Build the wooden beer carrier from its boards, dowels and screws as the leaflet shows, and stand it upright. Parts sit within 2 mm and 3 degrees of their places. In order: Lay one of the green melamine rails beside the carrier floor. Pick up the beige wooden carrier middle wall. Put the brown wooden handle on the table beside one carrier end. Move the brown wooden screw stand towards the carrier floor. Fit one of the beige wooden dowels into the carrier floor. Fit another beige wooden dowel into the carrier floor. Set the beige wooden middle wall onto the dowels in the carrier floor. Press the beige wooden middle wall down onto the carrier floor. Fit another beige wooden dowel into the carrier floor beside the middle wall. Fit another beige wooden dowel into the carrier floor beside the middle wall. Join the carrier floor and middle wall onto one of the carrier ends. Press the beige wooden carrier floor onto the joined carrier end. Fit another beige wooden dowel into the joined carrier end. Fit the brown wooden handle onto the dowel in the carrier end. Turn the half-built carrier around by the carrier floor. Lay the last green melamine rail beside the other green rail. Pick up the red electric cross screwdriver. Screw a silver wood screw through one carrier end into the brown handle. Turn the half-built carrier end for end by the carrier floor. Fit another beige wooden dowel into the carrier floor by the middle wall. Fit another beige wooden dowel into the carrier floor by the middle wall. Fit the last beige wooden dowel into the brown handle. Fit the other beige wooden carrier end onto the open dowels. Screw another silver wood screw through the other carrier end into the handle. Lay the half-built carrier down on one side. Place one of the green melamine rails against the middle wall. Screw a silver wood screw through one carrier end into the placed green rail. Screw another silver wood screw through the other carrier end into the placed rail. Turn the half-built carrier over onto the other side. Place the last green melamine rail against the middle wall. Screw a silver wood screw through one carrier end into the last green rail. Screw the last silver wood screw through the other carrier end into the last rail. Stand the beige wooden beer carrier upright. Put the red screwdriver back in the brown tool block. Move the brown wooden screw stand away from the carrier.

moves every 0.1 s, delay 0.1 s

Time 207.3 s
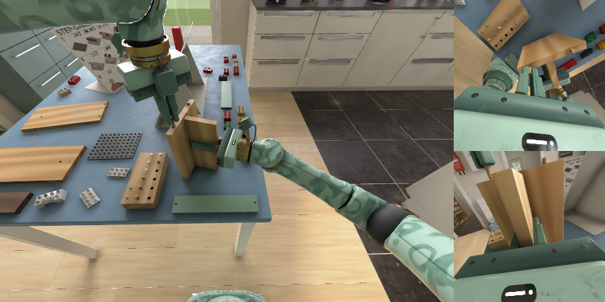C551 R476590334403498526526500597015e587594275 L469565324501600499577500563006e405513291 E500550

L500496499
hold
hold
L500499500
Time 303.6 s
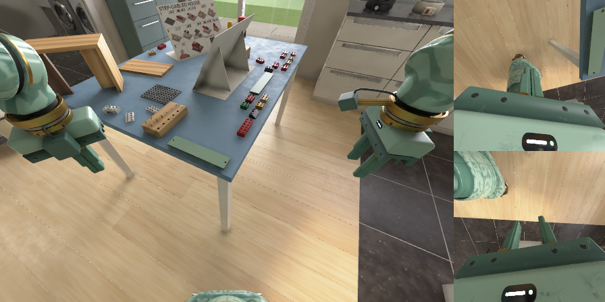C551 R571578302500600500518500598037e630539263 L431580301501600500586499551000e371528260 E500550

B505434575
B505432577
B505432578
B505431579
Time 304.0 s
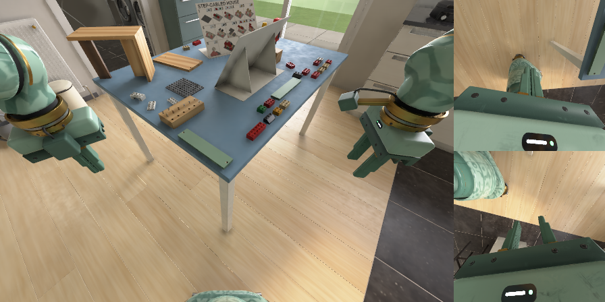C551 R571578302500600500518500598037e628539259 L430580301501600500586500551000e369528264 E500550

B505431578
B505432578
B505432577
B504433576
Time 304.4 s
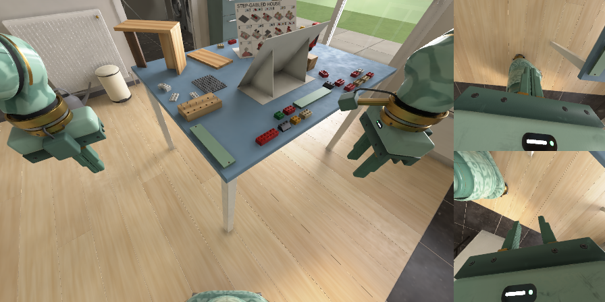C551 R571578302500600500518500598037e630539263 L431580301501600500586499551000e371528260 E500550

B504435574
B504436573
B504438570
B504441567
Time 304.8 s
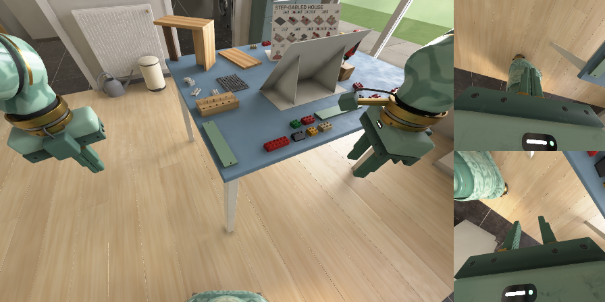C551 R571578302500600500518500598037e628539260 L430580301501600500586500551000e369528264 E500550

B503444563
B503447561
B503451556
B502454552
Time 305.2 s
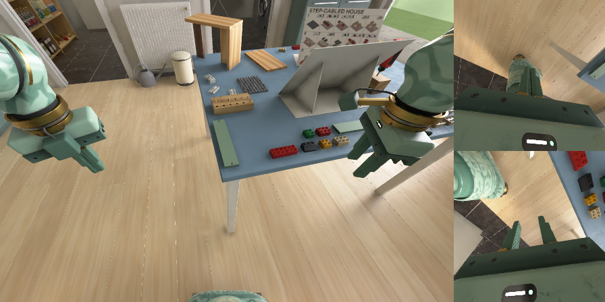C551 R571578302500600500518500598037e628539261 L430580301501600500586500551000e369528263 E500550

B502458548
B501463543
B501467538
B501471532
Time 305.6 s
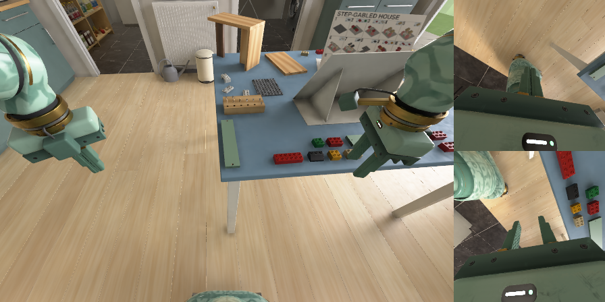C551 R571578302500600500518500598037e630539263 L430580301501600500586500551000e371528260 E500550

B501476527
B500481521
B500486516
B500491510
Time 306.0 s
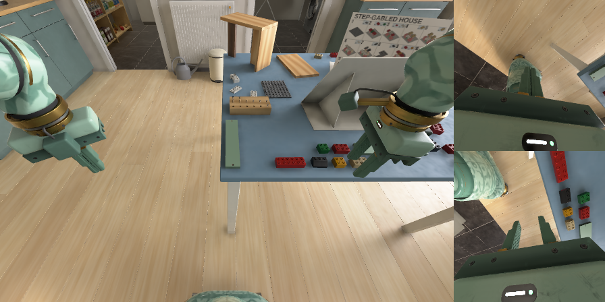C551 R571578302500600500518500598037e630539263 L430580301501600500586500551000e370528260 E500550

B500496505
B502495501
B505489500
B508479500
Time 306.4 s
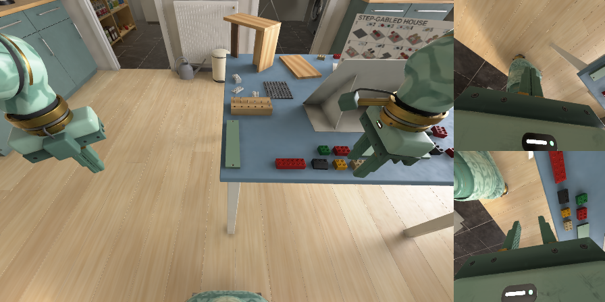C551 R571578302500600500518500598037e630539263 L431580301501600500586499551000e371528260 E500550

B511470500
B515462500
B518455500
B520448500
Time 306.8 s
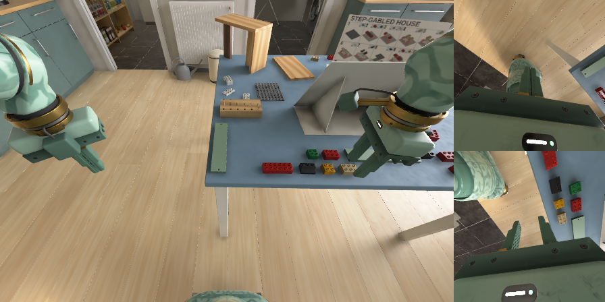C551 R571578302500600500518500598037e630539263 L431580301501600500586499551000e371528261 E500550

B522442500
B523438500
B524435500
B525434500
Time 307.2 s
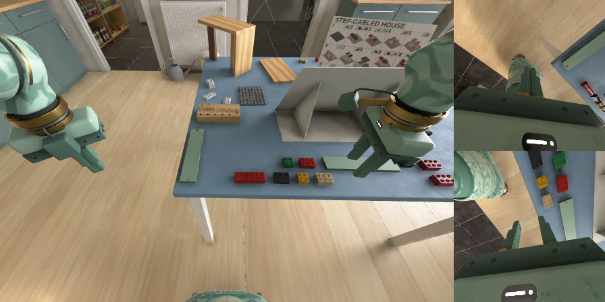C551 R571578302500600500518500598037e626539262 L431580301501600500586500551000e367528259 E500550

B525434500
B525435500
B524439500
B522442500
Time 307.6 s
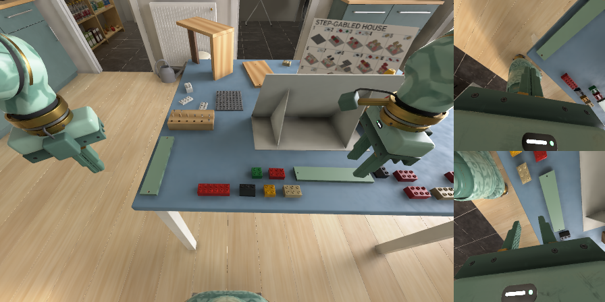C551 R571578302500600500518500598037e626539262 L430580301501600500586500551000e367528259 E500550

B520448500
B518454500
B515462500
B511471500
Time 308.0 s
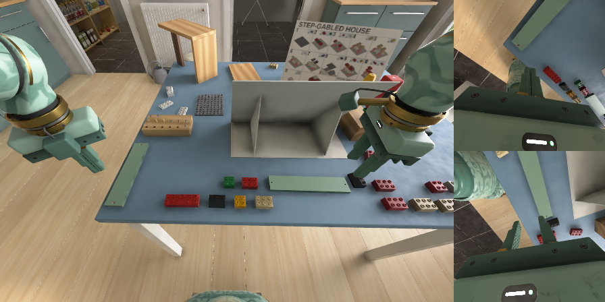C551 R570578302500600500518500598037e629539263 L430580301500600499586500551000e370528260 E500550

B508479500
B504488500
hold
hold
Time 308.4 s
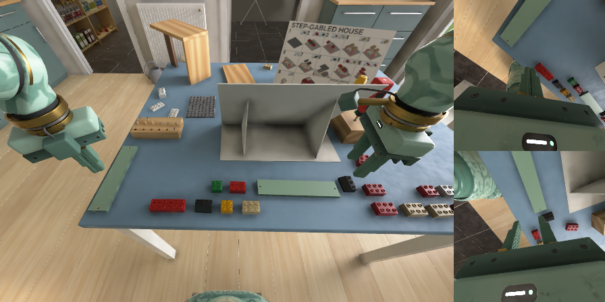C551 R571578302500600500518500598037e629539263 L430580301500600499586500551000e370528260 E500550

hold
hold
hold
hold
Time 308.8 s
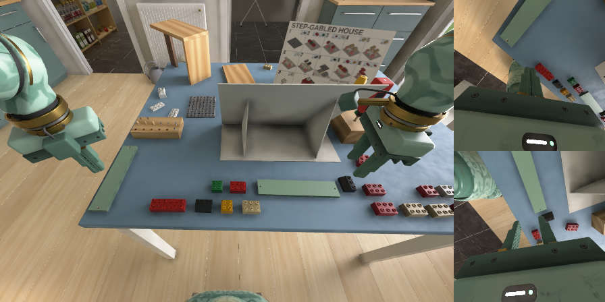C551 R571578302500600500518500598037e630539263 L430580301501600499586500551000e371528260 E500550

hold
R495510505500497500539
R491522511500494500500
R488535515500492500500
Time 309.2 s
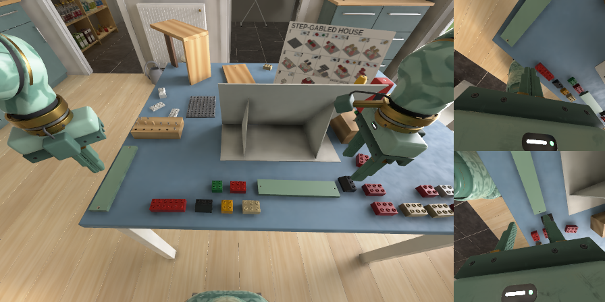C551 R569581304500600500515500599070e629540264 L430580301501600500586500551000e371528261 E500550

R487543515500491500500
R490547512500493500500
R494547508501496500500
R497540503
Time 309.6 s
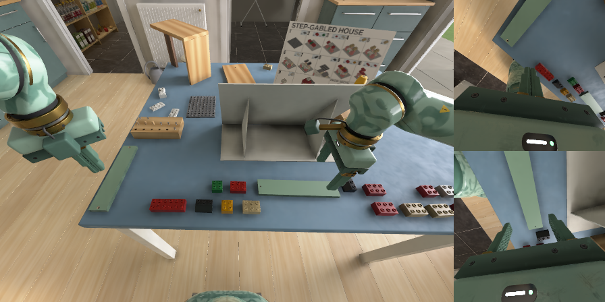C551 R565602310500600499504501600076e625550270 L430580301501600500586500551000e371528260 E500550

R499530500
R500517499
hold
hold
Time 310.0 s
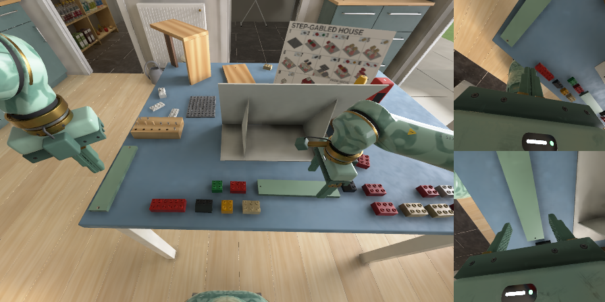C551 R564610310500600500504500600076e624554269 L430580301501600500586500551000e371528260 E500550

hold
hold
hold
R501499499
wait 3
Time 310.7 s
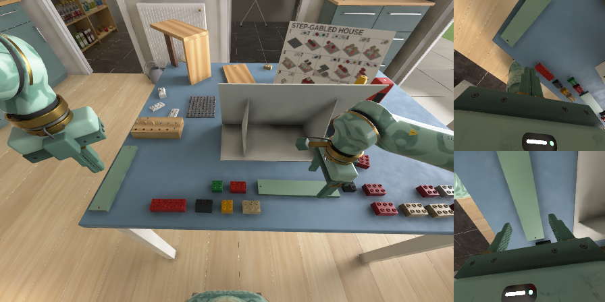C551 R564610310500600500504500600076e625554269 L430580301501600500586500551000e371528260 E500550

R502511500500499500500
R503522500
R502525499
R501520499
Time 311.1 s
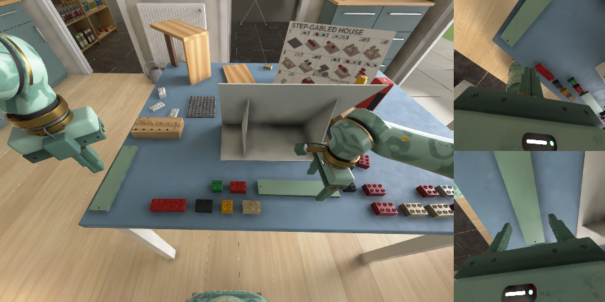C551 R565616310500600500504500600076e625556268 L430580301501600500586500551000e371528260 E500550

R500511499
R500504500
R500500500
hold
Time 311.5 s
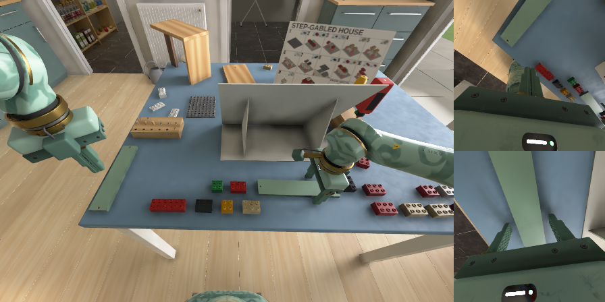C551 R565620310500600500503500600076e624558268 L430580301501600500586500551000e371528260 E500550

R500499499500500500460
R500499500500500500460
R500499500500500500460
R500500500500500500460
R500500499500500500490
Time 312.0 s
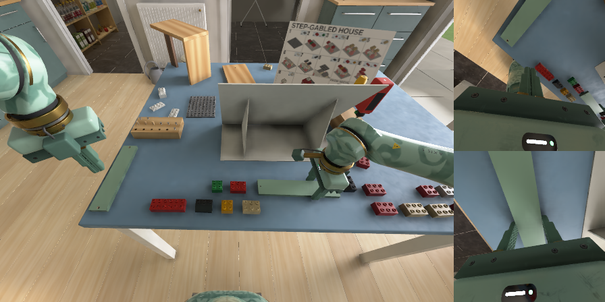C551 R565620310500600500503500600049e624558268 L430580301501600500586500551000e371528260 E500550

R500500499500500500490
R500500499500500500490
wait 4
R500486500 L507495500500502495540
R499472500500498501500 L515490501500503490540
R495466502501494506500 L521485501501505486540
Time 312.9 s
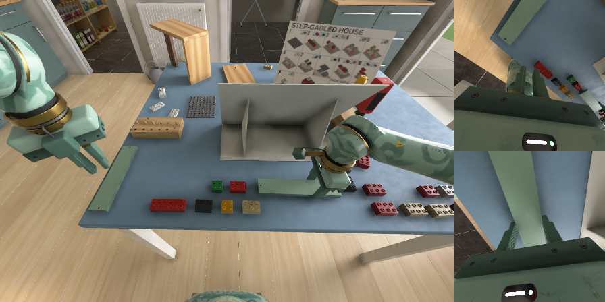C551 R565615310499600500502500600049e625556268 L433578301508600499587494549040e370528260 E500550

R490468503501490510500 L525482501501506483536
R487473504501488512500 L527481501501506482500
R485477504501487513500 L528480501502506481500
R485479504502486514500 L528480502503506481500
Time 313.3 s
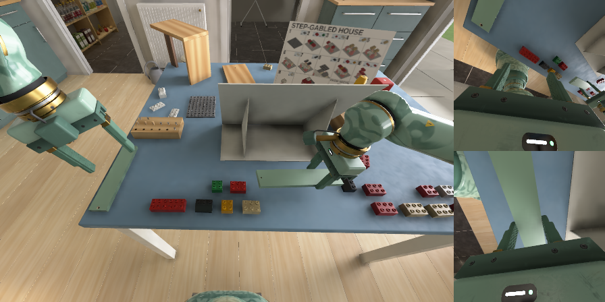C551 R561604311486599501488498599049e626553267 L443571302529596499587474542076e370528259 E500550

R485480503503486514500 L527479501503506481500
R485480503504487514500 L527479501503506481500
R484479504505487514500 L527479502503506481500
R483478504505487515500 L527479502503505481500
